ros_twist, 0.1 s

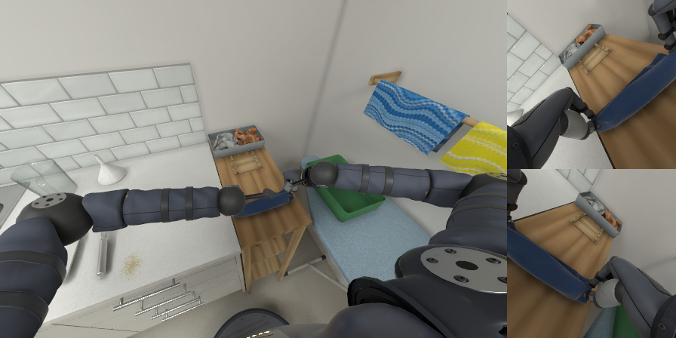R 472 -300 958, 0 0 -100, 100 7 0, 0, tips 15 37 125, 17 51 126, 6 45 63, -10 43 56, -22 42 51. L 473 -90 958, 0 0 -100, -99 14 0, 0, tips 15 -37 125, 17 -51 126, 7 -45 63, -10 -42 56, -22 -42 51. Base. Head -20 46. Camera 126 -28 1510, 66 -24 -72, -34 -94 0

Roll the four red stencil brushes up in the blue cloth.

right_twist: {linear: {x: -0.026, y: -0.003, z: -0.002}, angular: {x: 0.00, y: 0.00, z: 0.00}}
right_gripper: {position: 0.000}
right_thumb: {thumb_x: 0.000, thumb_y: 0.000, thumb_z: 0.000}
right_index: {index_x: 0.000, index_y: 0.000, index_z: 0.000}
right_middle: {middle_x: 0.000, middle_y: 0.000, middle_z: 0.000}
right_ring: {ring_x: 0.000, ring_y: 0.000, ring_z: 0.000}
right_little: {little_x: 0.000, little_y: 0.000, little_z: 0.000}
left_twist: {linear: {x: -0.025, y: -0.001, z: 0.000}, angular: {x: 0.00, y: 0.00, z: 0.00}}
left_gripper: {position: 0.000}
left_thumb: {thumb_x: 0.000, thumb_y: 0.000, thumb_z: 0.000}
left_index: {index_x: 0.000, index_y: 0.000, index_z: 0.000}
left_middle: {middle_x: 0.000, middle_y: 0.000, middle_z: 0.000}
left_ring: {ring_x: 0.000, ring_y: 0.000, ring_z: 0.000}
left_little: {little_x: 0.000, little_y: 0.000, little_z: 0.000}
cmd_vel: {linear: {x: 0.000, y: 0.000}, angular: {z: 0.00}}
head: {pan: 0.00, tilt: 0.00}
